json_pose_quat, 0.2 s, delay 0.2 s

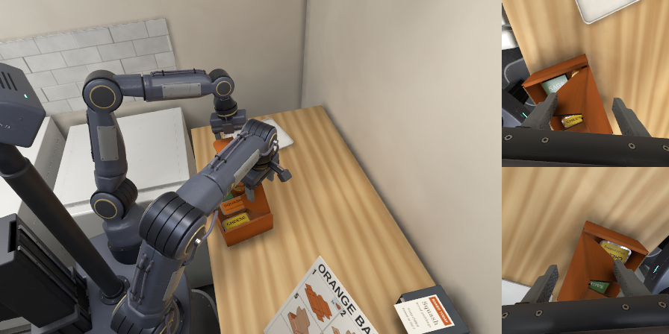R 464 -9 198, 5 14 -99, -91 -40 -10, 79. L 468 191 198, 4 -14 -99, 89 -44 10, 79. Base. Camera 209 -588 933, 26 65 -72, 90 -43 -6
{"right": {"position": [0.464, -0.009, 0.198], "rotation": [0.070, -0.837, 0.542, 0.018], "gripper": 0.079}, "left": {"position": [0.468, 0.191, 0.198], "rotation": [0.070, 0.847, 0.526, -0.021], "gripper": 0.079}, "base": [0.000, 0.000, 0.000]}

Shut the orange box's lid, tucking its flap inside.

{"right": {"position": [0.437, -0.012, 0.188], "rotation": [0.116, -0.834, 0.536, -0.054], "gripper": 0.064}, "left": {"position": [0.442, 0.195, 0.187], "rotation": [0.117, 0.846, 0.517, 0.050], "gripper": 0.067}}
